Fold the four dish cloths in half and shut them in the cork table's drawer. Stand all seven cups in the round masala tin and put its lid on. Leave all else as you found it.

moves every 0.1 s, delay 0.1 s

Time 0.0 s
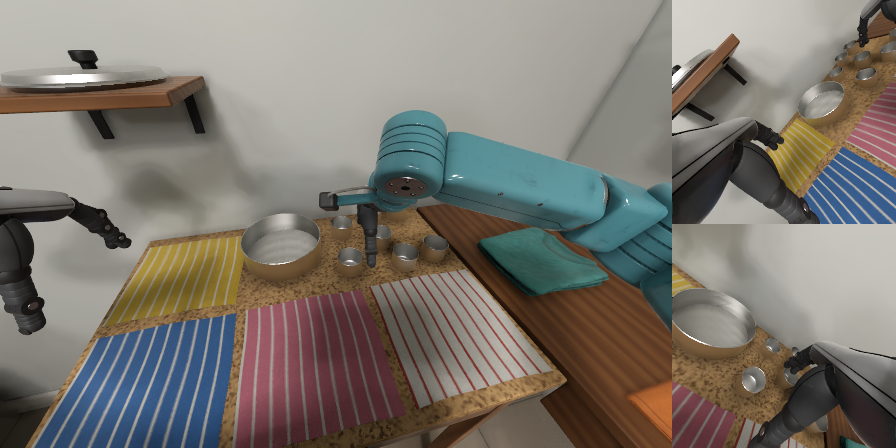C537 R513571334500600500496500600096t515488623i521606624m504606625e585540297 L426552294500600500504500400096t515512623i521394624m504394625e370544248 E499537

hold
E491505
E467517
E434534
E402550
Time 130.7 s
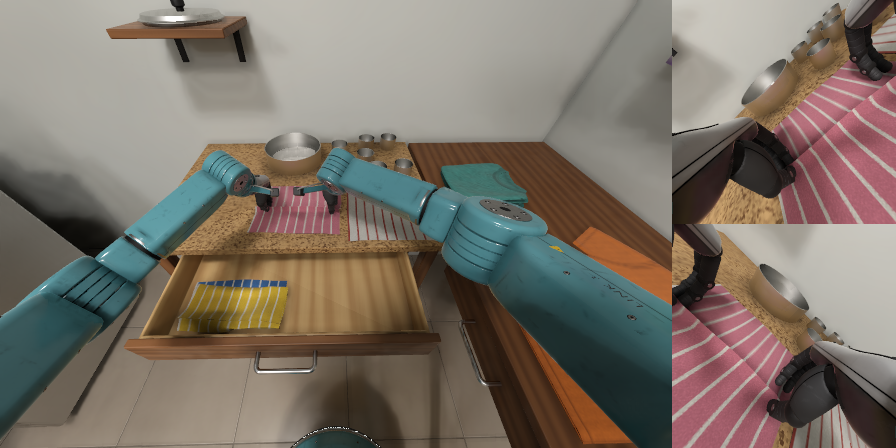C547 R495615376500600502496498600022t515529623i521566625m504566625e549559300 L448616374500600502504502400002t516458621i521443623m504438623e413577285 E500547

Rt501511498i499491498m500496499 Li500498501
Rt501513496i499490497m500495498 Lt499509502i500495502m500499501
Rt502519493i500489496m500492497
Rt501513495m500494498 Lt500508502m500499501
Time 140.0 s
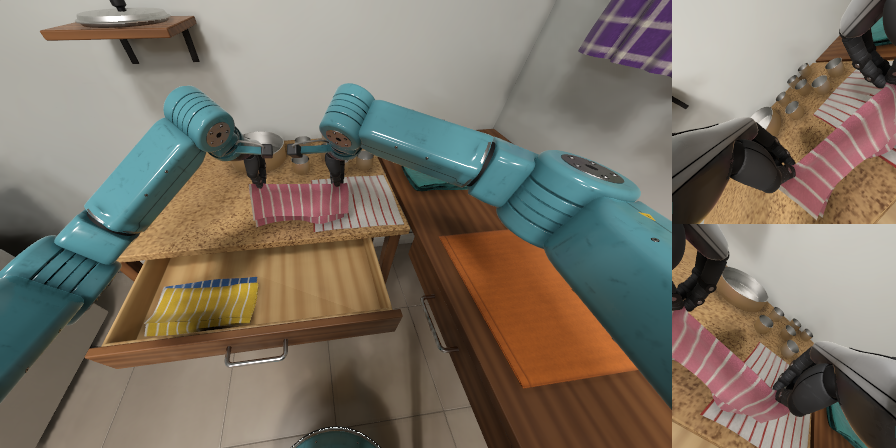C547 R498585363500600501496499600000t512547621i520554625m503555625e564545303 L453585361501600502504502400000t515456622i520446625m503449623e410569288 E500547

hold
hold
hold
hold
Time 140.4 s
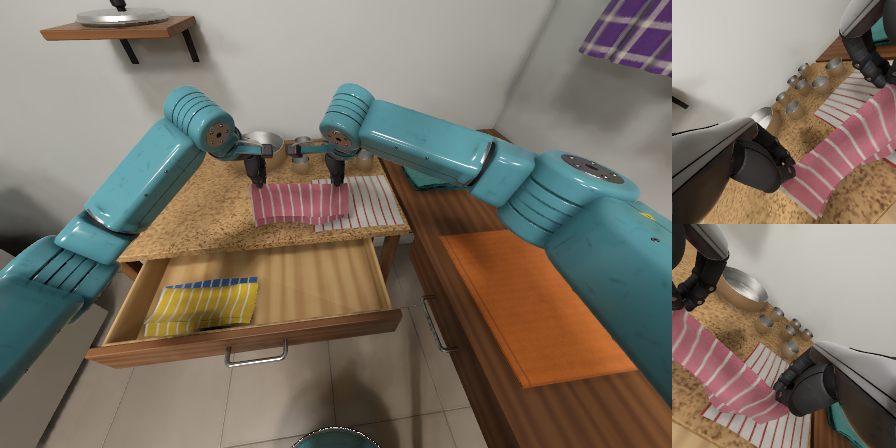C547 R498585363500600501496499600000t512547621i520554625m503555625e564545303 L453585361501600502504502400000t515456622i520446625m503449623e410569288 E500547

hold
hold
hold
hold
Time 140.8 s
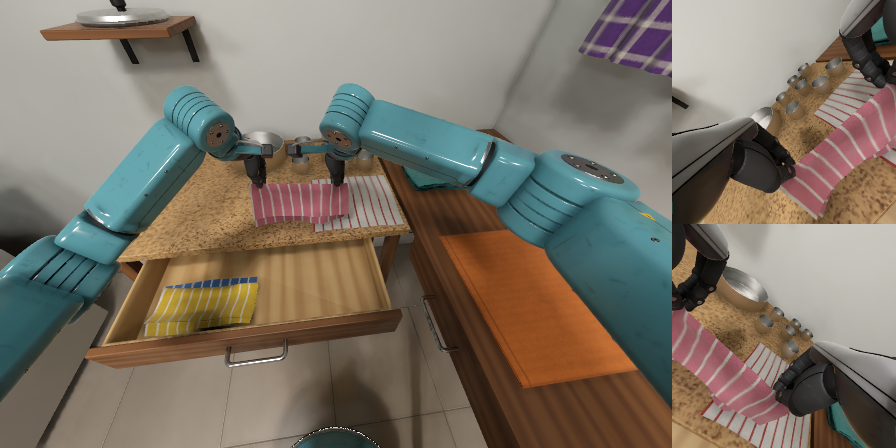C547 R498585363500600501496499600000t512547621i520554625m503555625e564545303 L453585361501600502504502400000t515456622i520446625m503449623e410569288 E500547

hold
hold
R501500499 L500500499
R504500492500499500500 L504500490500498500500
R508500485500497500500 L508500480500497500500
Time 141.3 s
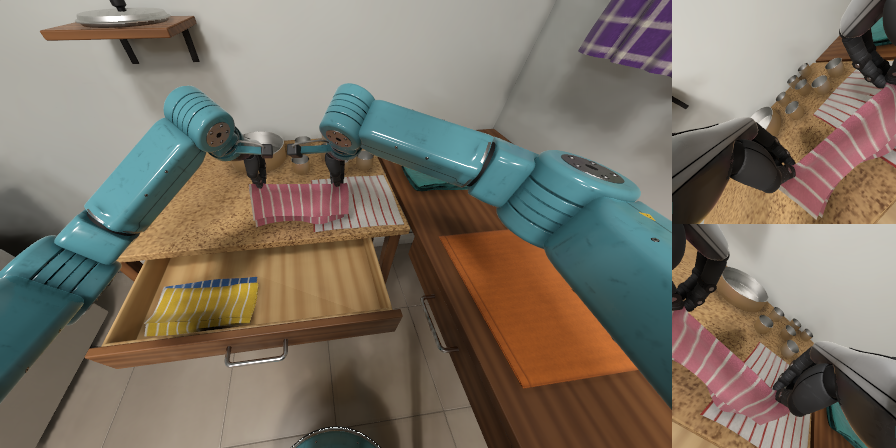C547 R498585363499600501496499600000t512547621i520554625m503555625e564546303 L453585361501600502504502400000t515456622i520446625m503449623e410569288 E500547

R511500481500496500500 L510500475500497501500
R510500481500496500500 L511500475500496501500
R509500481500497500500 L511501475500496500500
R510501481500497499500 L511501475499496500500
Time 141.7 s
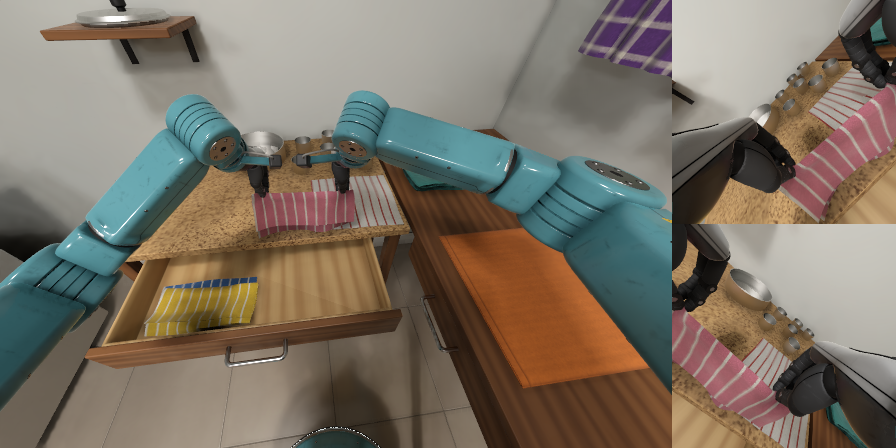C547 R502585356499600502491498600000t512547621i520554625m503555625e572547302 L458585352500600502509502400000t515456622i520446625m503449623e409572286 E500547

R509502480500497499500 L510502475499497500500
R509504480499497500500 L510504476500497500500
R508508479499498500500e516503495 L508508477
R507511479 L508511477
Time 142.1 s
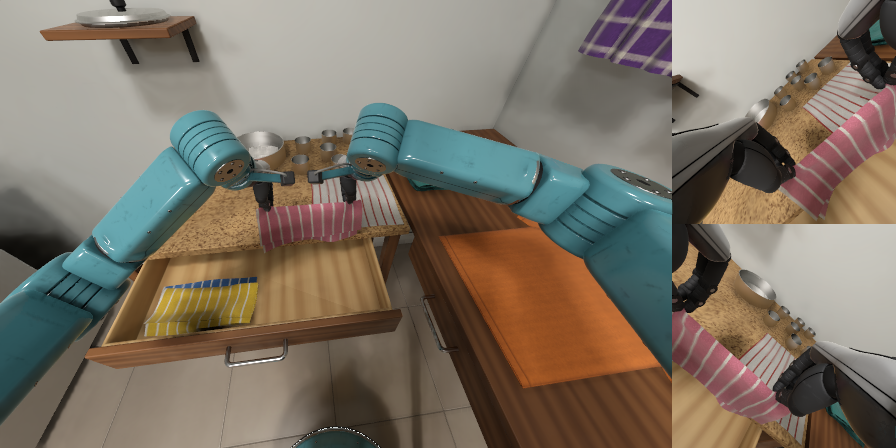C547 R506586346500600502486498599000t512547621i520554625m503555625e581549300 L463586340500600502514502401000t515456622i520446625m503449623e411576284 E500547

R506514478 L506515477499500501500
R506516477 L506516477
R506517477 L506516477
R506517477 L506517477e497510491
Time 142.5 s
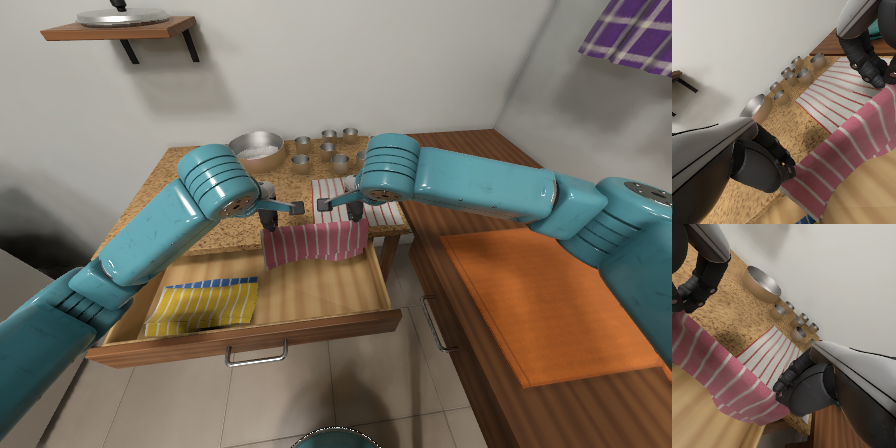C547 R509591338500600502486498599000t512547621i520554625m503555625e584552299 L465591332500600502514502401000t515456622i520446625m503449623e411580281 E500547

R505516478 L505517478
R505516478 L505516478
R505515478 L504515478
R504514478e507506496 L504514478
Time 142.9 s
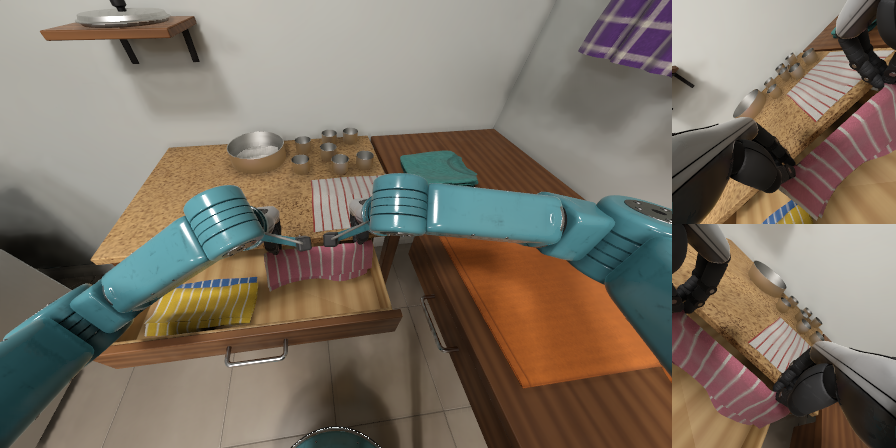C547 R512599327500600501486499599000t512547621i520554625m503555625e589558295 L468599321500600502514502401000t515456622i520446625m503449623e410586276 E500547

R503513478 L503513478e497507492
R503512479 L502513478e494502494
R503513479 L502513479e492498496
R503513479 L503512479e493497498
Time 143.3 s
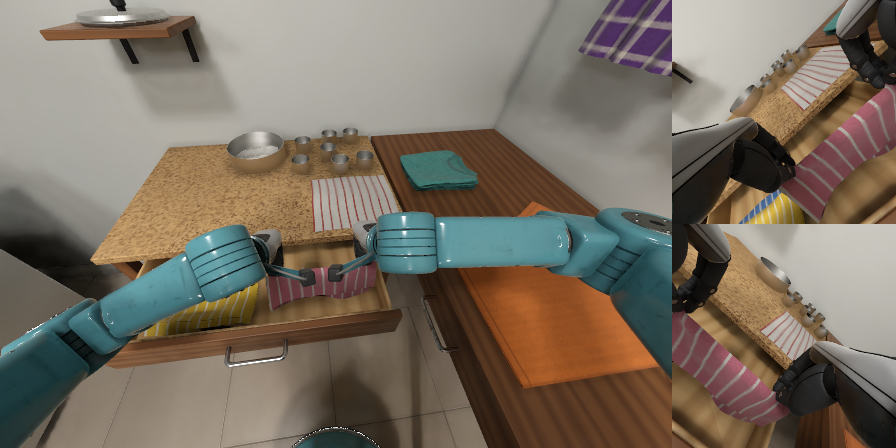C547 R513604319500600501486499599000t512547621i520554625m503555625e590560294 L469604313500600502514502401000t515456622i520446625m503449623e408588274 E500547

R503513481 L503512481e495498498
R502512484 L502512484e496501497
R501511489 L501511490e497503496
R501510495 L500511495e498503495
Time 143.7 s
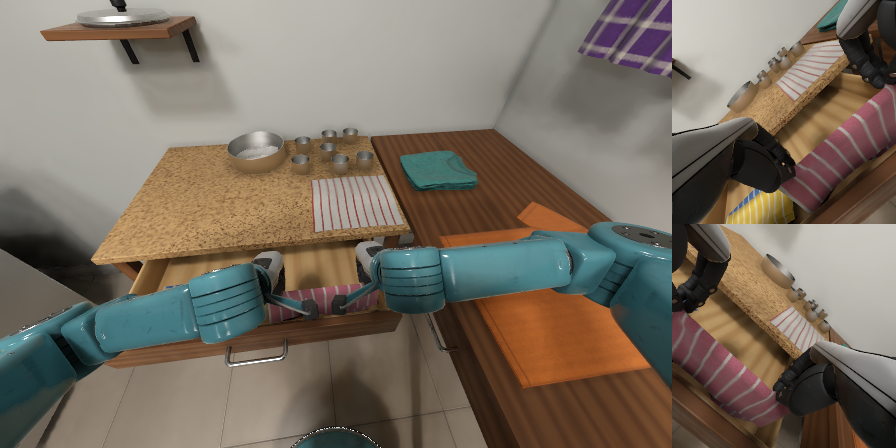C547 R514610310500600501486499599000t512547621i520554625m503555625e591565292 L471610304500600502514502401000t515456622i520446625m503449623e406588272 E500547

R500511499500499500500 L500511499e497502495
R500511503 L500510503
R500510506 L499510506
R499510508 L498511507
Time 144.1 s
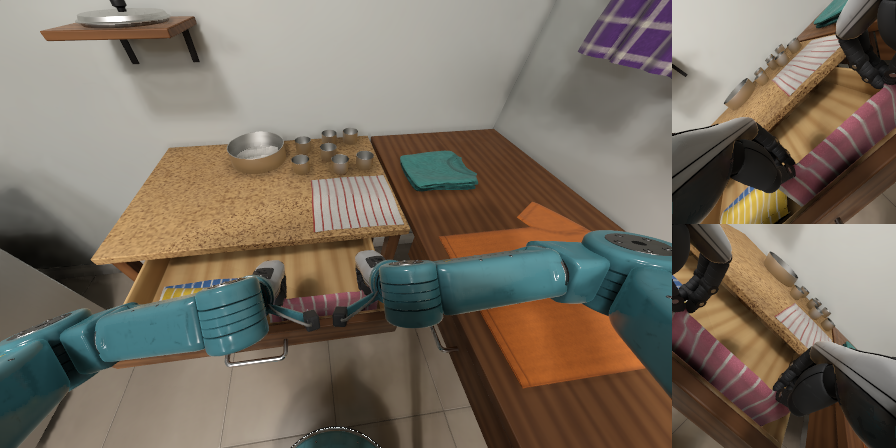C547 R514614310500600501485499599000t512547621i520554625m503555625e592566292 L471614304500600502514502401000t515456622i520446625m503449623e405588271 E500547

R499510508 L499511508
R499511509 L499510510
R499511510 L499510510
R499511511 L498511511
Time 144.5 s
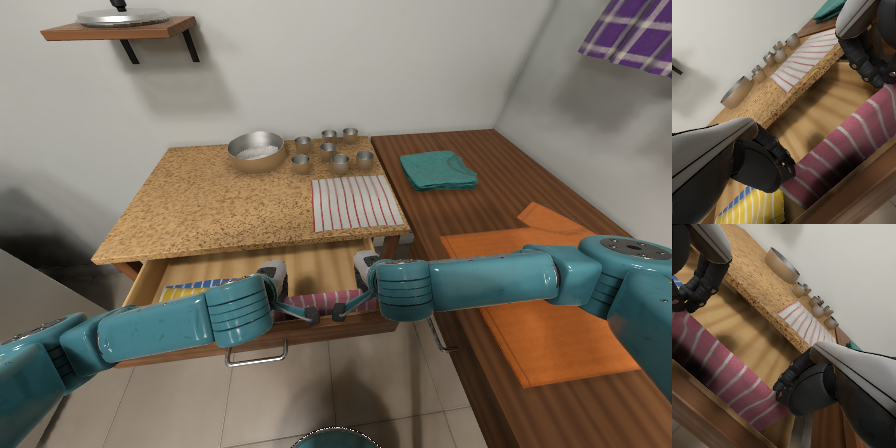C547 R514619314500600501485499599000t512547621i520554625m503555625e591568291 L470619308499600501514501401000t515456622i520446625m503449623e404589269 E500547

R499512512 L498512511
R499513512 L498513512
R498514512 L498514512
R498514512 L498514512
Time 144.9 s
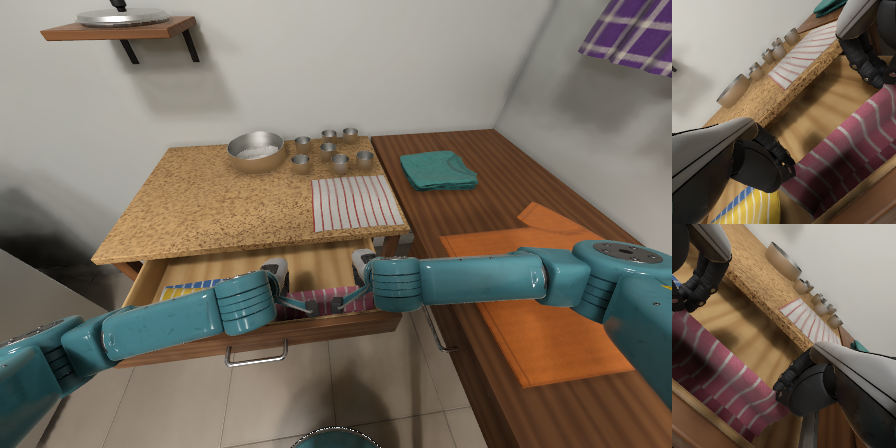C547 R513624319500600501485499599000t512547621i520554625m503555625e590569290 L470624312500600501514501401000t515456622i520446625m503449623e403589268 E500547

R499513512 L498514512
R499513512 L498513512
R499512511 L499512511
R499511510501500500500e496501502 L499511510501500500500e500499502
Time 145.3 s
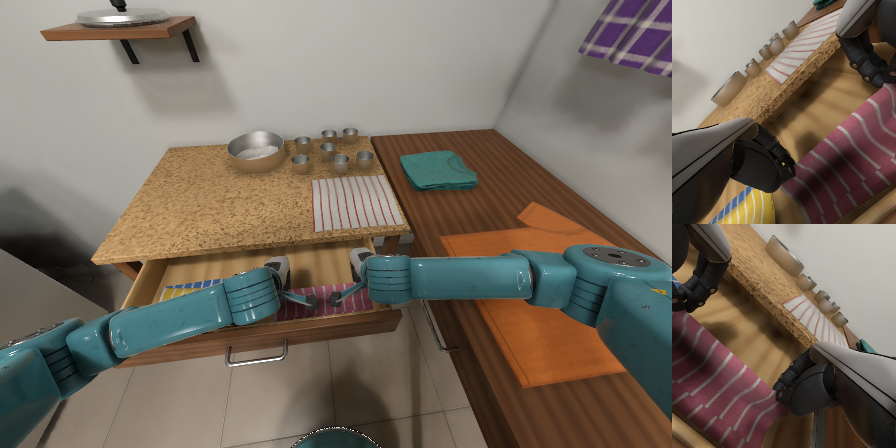C547 R512630324500600501485499599000t512547621i520554625m503555625e588572290 L469630318500600501514501401000t515456622i520446625m503449623e403590268 E500547

R499509509 L499509510
R499508510 L498508510501500500500
R499509509501500500500 L499508509501500500500
R499509509502500501500 L499509509502500500500
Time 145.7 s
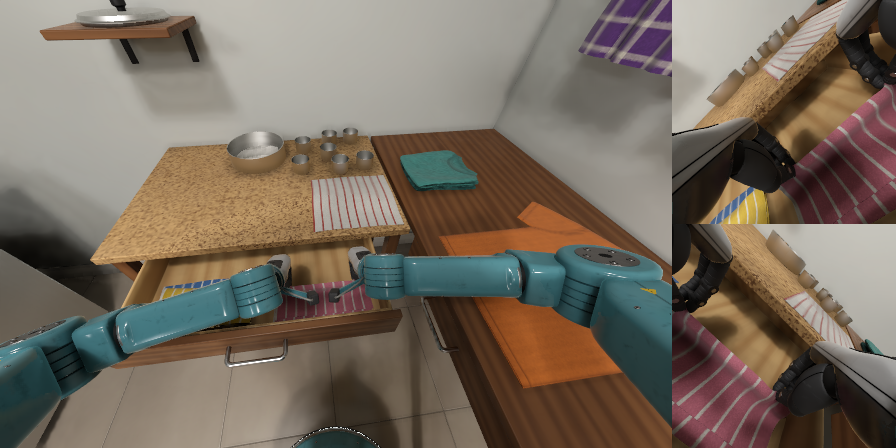C547 R512634328500600502485498599000t512547621i520554625m503555625e587572291 L468634322499600502514502401000t515456622i520446625m503449623e404589268 E500547

R499509509 L498509509
R499509509501500500500 L498509509501500500500
R499509509 L499509509
R499508508501500500500 L499509508501500500500
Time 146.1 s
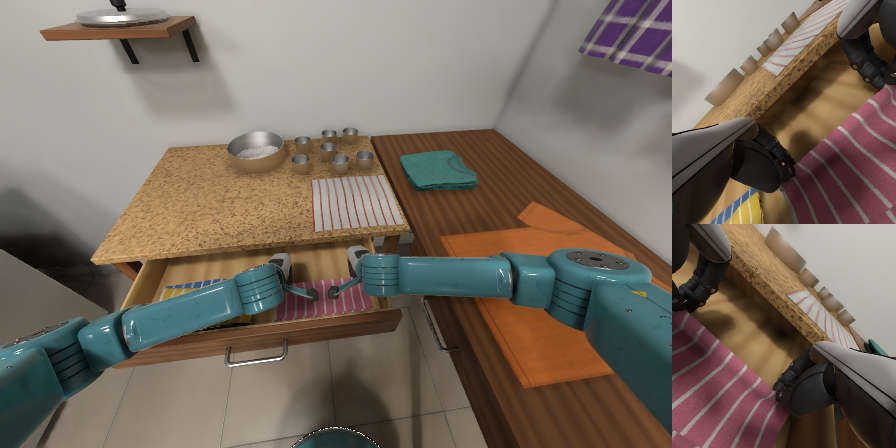C547 R511637332499600504485496599000t512547621i520554625m503555625e586574290 L468637326499600504514504401000t515456622i520446625m503449623e404590268 E500547

R500505505 L499505505
hold
L500500500
hold
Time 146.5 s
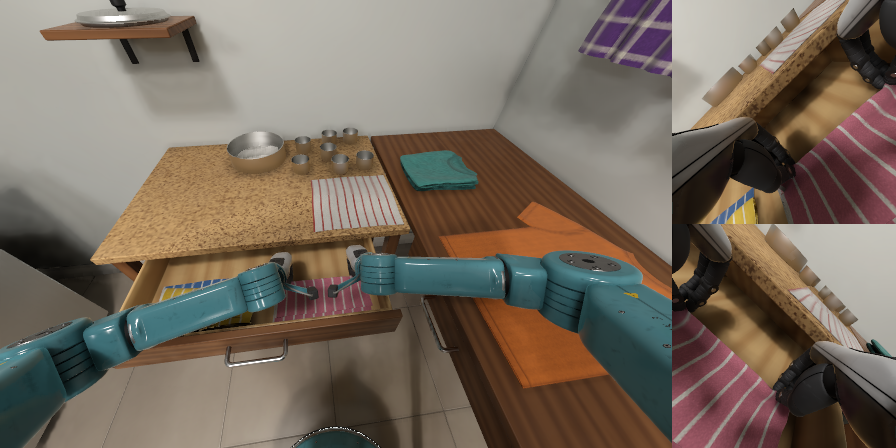C547 R511640334499600505485495599000t512547621i520554625m503555625e584575290 L467640328499600505514505401000t515456622i520446625m503449623e405590268 E500547

hold
R500500499t506515493i500486493m502493497 L500500498t503482492i500515493m501503499
R500500498t504501500i501495498m502498499 L501500497t501496499i500505498m501498501
R501500497t503485503i501508500m501508500 L501500497t499512502i500492500m501489502
R501500497t503478503i500513500m501512500 L501500497t498519502i499487500m500484502
R500500497t503477503i499514500m501513500 L500500497t499521502i498486500m500484502
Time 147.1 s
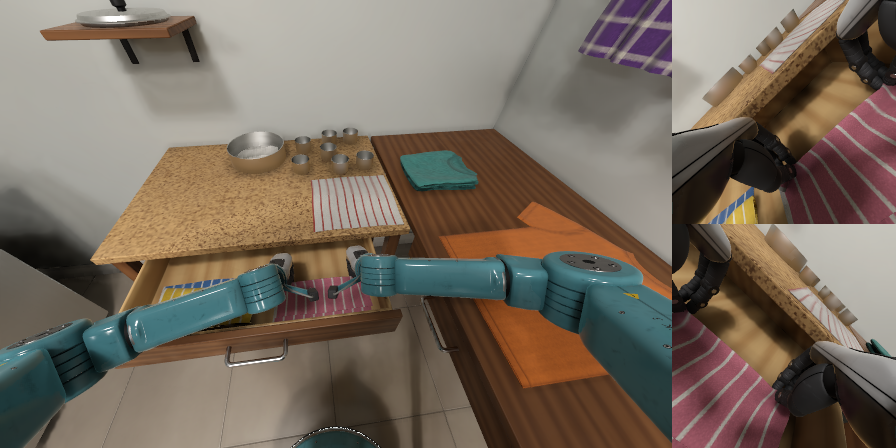C547 R511640333499600505485495599000t513544622i521556625m504557625e585575290 L468640327499600505514505401000t516457623i522444625m504445624e405590268 E500547

Rt501489501i500508501m500506501 Lt500511501i499492501m500492501
R500499499t500498500i500502500 Lt500502500i500498500m500499500
R500498499i500499500 L500498500m500501500
R500492499 L500492499
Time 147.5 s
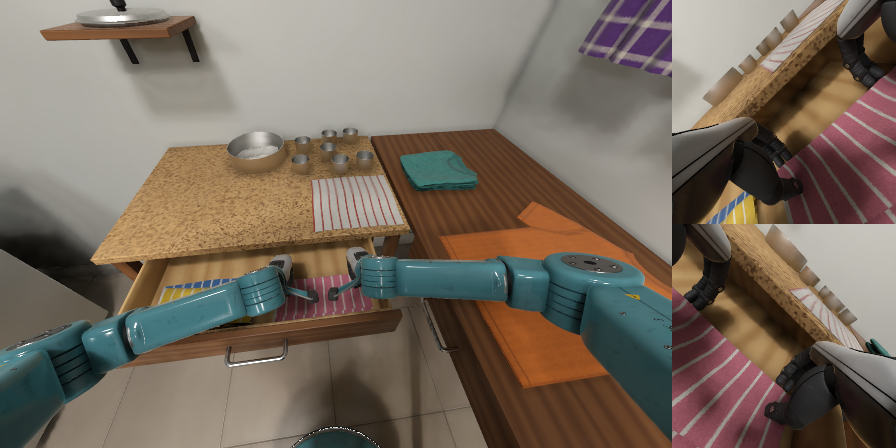C547 R511640332499600505485495599028t515525624i521568625m504568625e585575290 L468640326499600505514505401029t515475625i521432626m504432626e405591267 E500547

R501485499499500500500t500499500i500501500 L499485498499500500500t501500500
R501482499498500500500t500499500i500501500e503488505 L499482498498500500500t500501500i500499500
R501482499m500501500 L499482498498500500500m500499500
R501482498498500500500 L500482499
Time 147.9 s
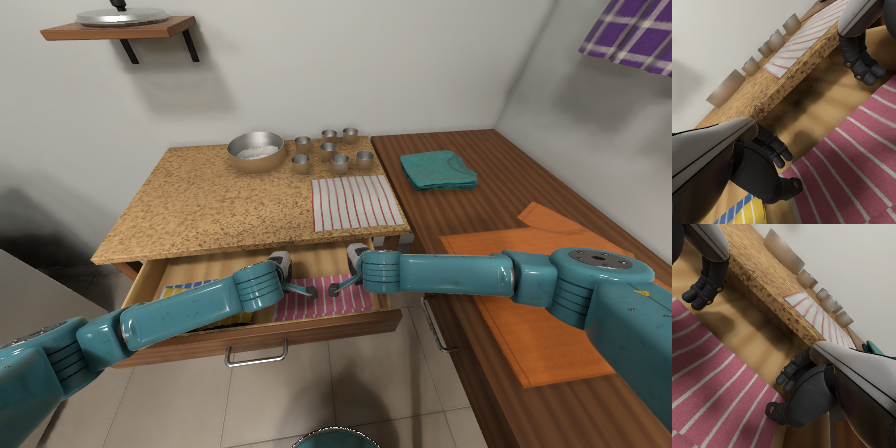C547 R511634332499600503485496599027t515526624i521568625m504567625e586572291 L467635325499600504514504401027t515474624i521433625m504432626e404589268 E500547

R501482498t500498500i500502500m500502500 L500482499499500500500t500502500i500498500m500498500e498492507
R502480499m500502500 L500480498
R504478499t500497500i500503500m500503500 L501478498499500500500t500502500i500498500m500498500
R505476499 L502477499t500502500i500498500m500498500
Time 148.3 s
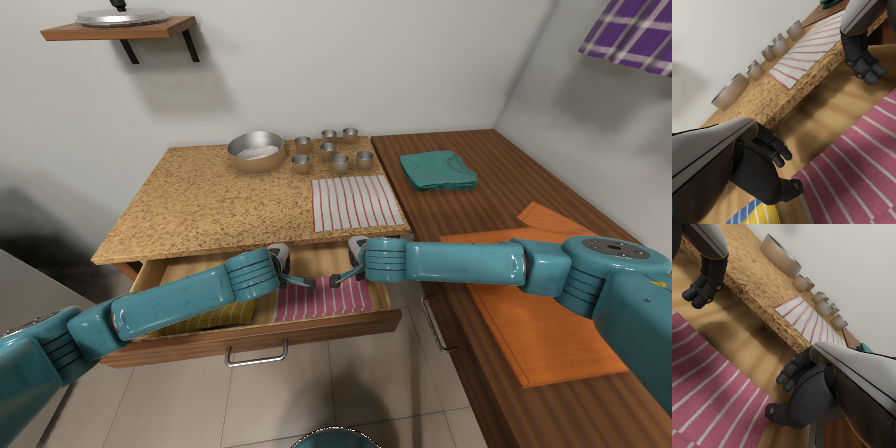C547 R512627331499600502485498599030t515524624i521569625m504569625e588568292 L467627325500600502514502401030t515476625i521431625m504431626e403586271 E500547

R505477499t500497500i500503500m500503500 L502476499t500502500i500498500m500498500
R504477499e504486504 L501476498t500503500i500497500m500497500
R504477500t500497500i500502500m500503500 L501477500
R506479504t500496500i500504500m500504500 L503479504t500505500i500496500m500496500
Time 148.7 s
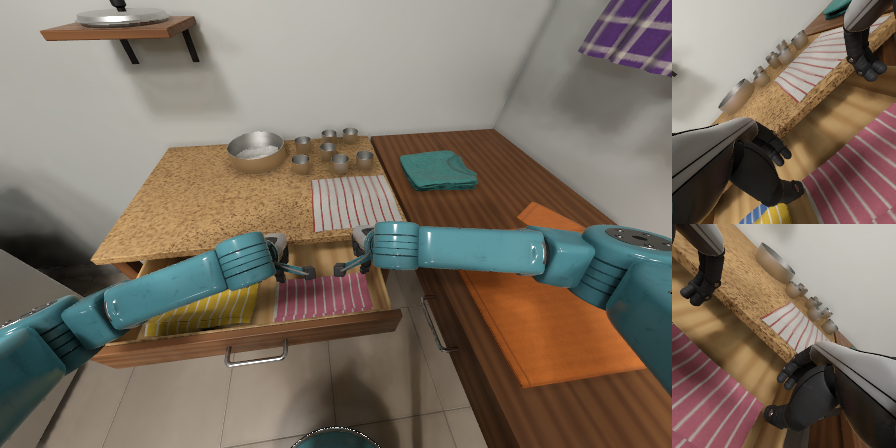C547 R514616331499600502485498599036t515521624i521573625m504572626e591563293 L468616324500600502514502401035t515478625i521428625m504428626e404584274 E500547

R507481508t500497500i500502500m500502500 L505481508t500502500i500498500m500498500
R507482510t500495500i500505500m500505500 L507483509t500506500i500494500m500494500
R507483510t500498500i500502500m500502500 L506483510t500502500i500498500m500498500e508490512
R507482510t500494500i500507500m500507500 L506482510t500507500i500494500m500494500e508489512
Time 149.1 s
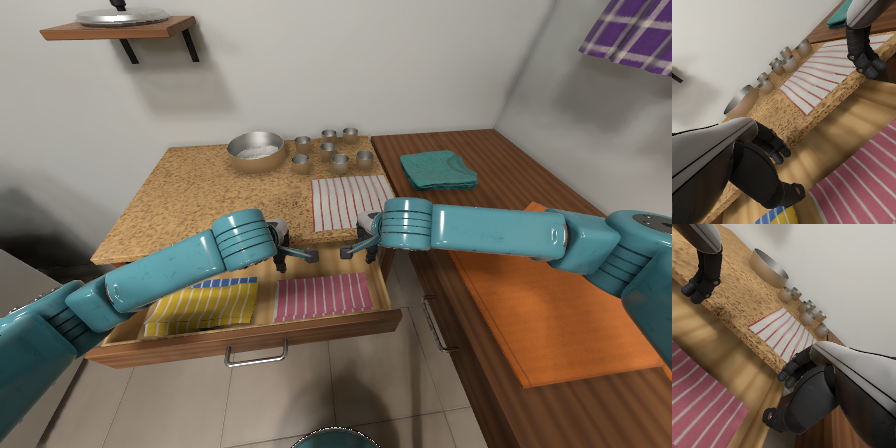C547 R517608333499600502485498599043t515518624i521576625m504576626e593559293 L470608327500600501514502401042t515482625i522425625m504424626e407581278 E500547

R507484509i500505500 L505483509i500495500m500495500
R504490506 L504490506
hold
R500500500
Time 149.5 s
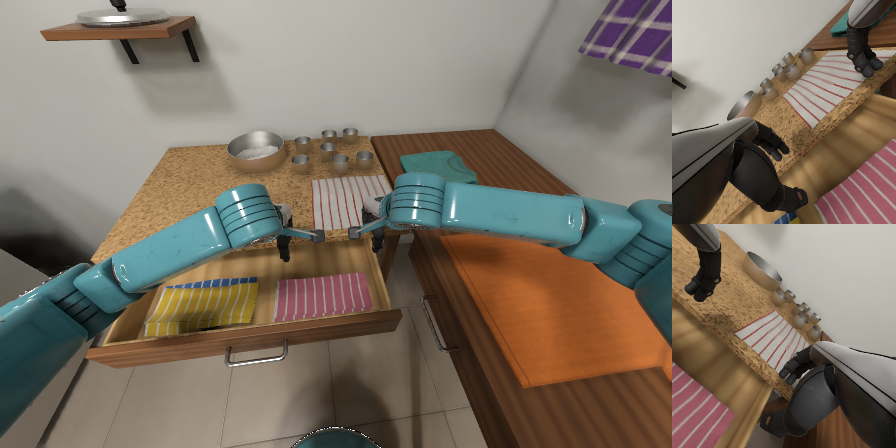C547 R519602337499600502485498599054t515512624i521582625m504582626e595555294 L472602330500600501514501401055t515488625i522418625m504418626e410578283 E500547

hold
R501500503t501499500 L500500502
R505501515 L504501514
R509502528i500501500 L509501528t501501500
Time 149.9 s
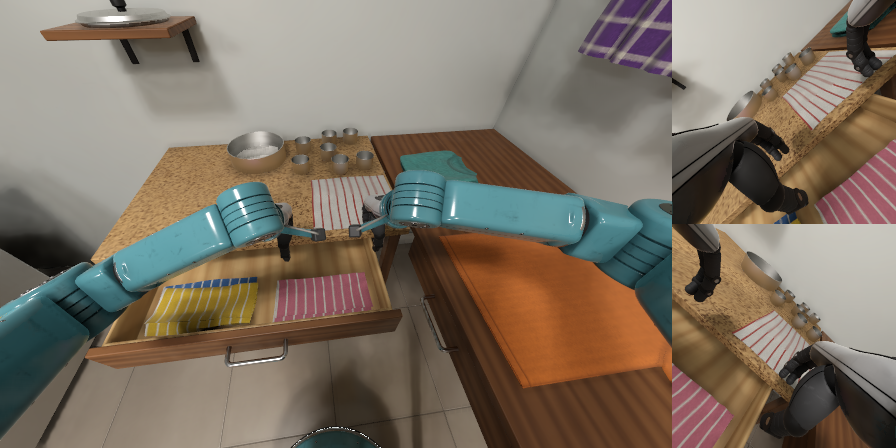C547 R519602338499600502485498599056t515512624i521582625m504583626e595555294 L472602331500600501514502401056t514488625i522418625m504418626e410578283 E500547

R512502535t500499500 L512501535
R512501536e497494503 L512501536i500499500
R512501535500500500500 L512501536
R512501535t500499500m500501500 L512502535t500501500m500499500
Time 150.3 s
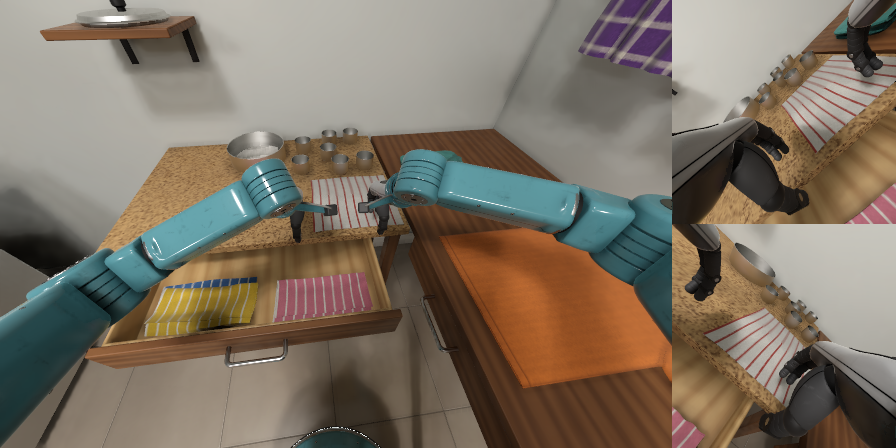C547 R524602353500600501485499599057t515511624i521583625m504583626e594554294 L476602346499600501514501401057t515489625i522417625m504418626e417576287 E500547

R511502534 L512502534
R511503533 L511502533e520489511
R509504531 L509504531
R508505529 L508506529
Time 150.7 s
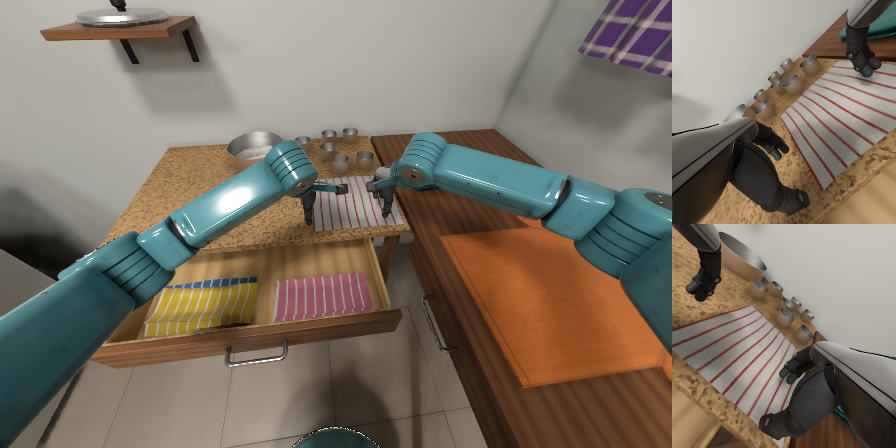C547 R529604369500600501485499599058t515510624i521583625m504584626e589553297 L481604362500600501514501401058t515490625i522417625m504417626e428570293 E500547

R507506526 L508507527
R507507525 L507507526
R507508525 L507507525
R506508525 L507507525
